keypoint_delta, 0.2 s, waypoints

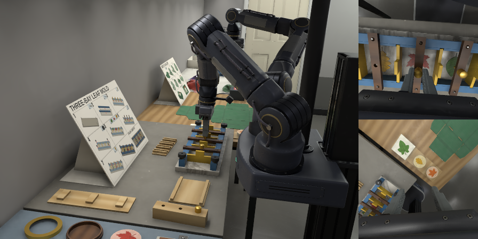R 259 258 1690, 0 100 0, 83 0 57, 57. L 123 484 1323, 0 100 0, -21 0 -98, 17. Base. Camera 570, 1 31 95, 100 -3 0

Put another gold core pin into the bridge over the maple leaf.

R500500500 L501506500502499515496499483 B500500500
